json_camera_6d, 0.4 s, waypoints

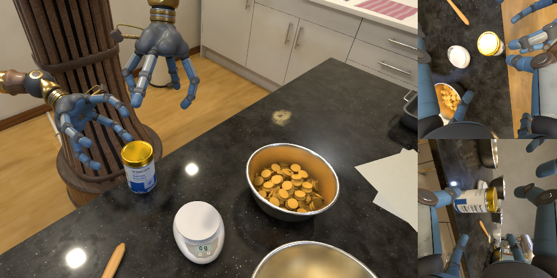R -268 1 790, 79 57 -23, -33 7 -94, 149, tips 0 -84 179, 84 0 179, 0 84 179, -84 0 179. L -124 -101 745, -9 95 31, -98 -14 15, 109, tips 0 65 179, 145 0 158, 0 -63 179, -145 0 158. Camera 672, 4 -73 -68
{"right": {"position": [-0.268, 0.001, 0.790], "rotation": [0.521, -0.819, -0.242, -0.327, 0.071, -0.942], "gripper": 0.149, "thumb": [0.000, -0.084, 0.179], "index": [0.084, 0.000, 0.179], "middle": [0.000, 0.084, 0.179], "ring": [-0.084, 0.000, 0.179]}, "left": {"position": [-0.124, -0.101, 0.745], "rotation": [-0.186, 0.287, -0.940, -0.979, -0.138, 0.152], "gripper": 0.109, "thumb": [0.000, 0.065, 0.179], "index": [0.145, 0.000, 0.158], "middle": [0.000, -0.063, 0.179], "ring": [-0.145, 0.000, 0.158]}}

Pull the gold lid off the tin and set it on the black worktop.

{"right": {"position": [-0.270, 0.020, 0.817], "rotation": [0.375, -0.927, -0.022, -0.297, -0.097, -0.950], "gripper": 0.149, "thumb": [0.000, -0.084, 0.179], "index": [0.085, 0.000, 0.179], "middle": [0.000, 0.085, 0.179], "ring": [-0.085, 0.000, 0.179]}, "left": {"position": [-0.170, -0.041, 0.707], "rotation": [-0.048, 0.218, -0.975, -0.996, -0.080, 0.031], "gripper": 0.110, "thumb": [0.000, 0.065, 0.179], "index": [0.146, 0.000, 0.157], "middle": [0.000, -0.064, 0.178], "ring": [-0.146, 0.000, 0.157]}}
